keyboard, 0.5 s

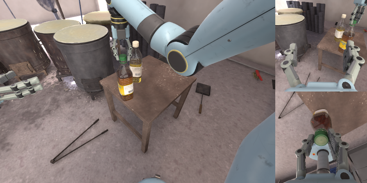R -69 290 509, -1 100 1, 98 1 19, 35. L -378 259 321, 38 14 92, 92 1 -38, 104. Camera 564, 0 71 70, 100 0 0

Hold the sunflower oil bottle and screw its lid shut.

R> d1 f10 w1 k1 e13 l1 x9
